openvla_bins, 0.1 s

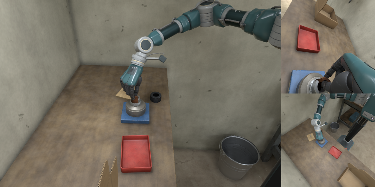R -30 13 858, 0 81 59, -52 50 -69, 0, tips 15 36 124, 16 55 126, 6 44 65, -10 41 58, -21 41 53. Base. Camera 1486, 1 -81 -59

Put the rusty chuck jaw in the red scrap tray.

128 120 122 128 128 128 1 128 128 128 128 128 128 128 128 128 128 128 128 128 128 128 128 128 128
